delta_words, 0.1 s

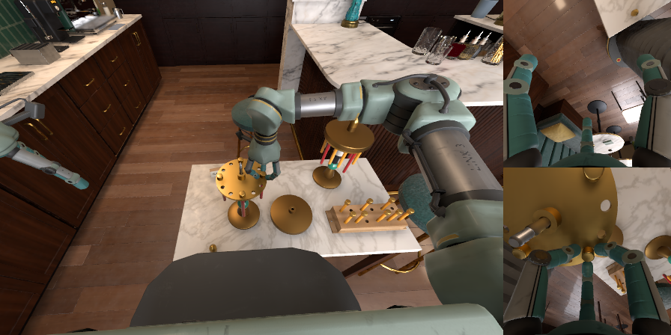R 37 475 376, 0 100 0, 93 0 38, 24, tips 0 -19 146, 18 10 147, -17 10 146. L -415 299 207, 0 100 0, 100 0 6, 142, tips 0 82 147, 71 -41 147, -71 -41 147. Base. Camera 759, 0 76 64, 100 0 0

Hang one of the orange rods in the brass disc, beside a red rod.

R right 0 tipaway 0 open 4t500498500i501501500m498501500 L right 0 B500500500
